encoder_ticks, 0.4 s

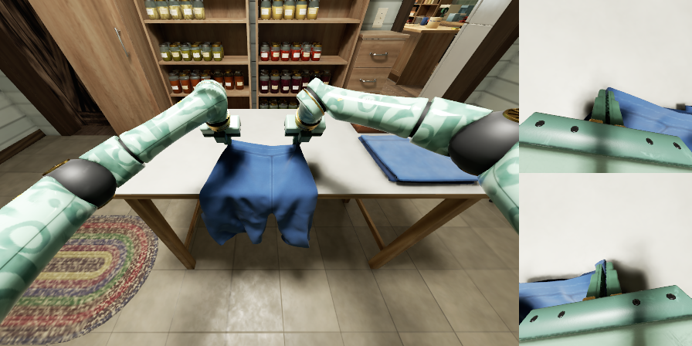R joints 107 23 -97 74 -132 80 33, 712 -132 91, 50 0 -87, 0 -100 0, 6. L joints 88 17 -64 73 79 -102 -101, 710 111 91, 50 -1 -87, 0 -100 2, 3. Torso joints 218. Base. Head 0 44. Camera 202 0 434, 71 0 -70, 0 -100 0
3270,2306,945,2885,541,2960,2429,6,3052,2245,1319,2879,2945,889,904,3,218,0,0,2048,2047,2554

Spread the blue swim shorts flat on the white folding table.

3270,2306,945,2885,540,2960,2429,4,3052,2245,1319,2878,2944,890,904,0,218,0,0,2048,2047,2568
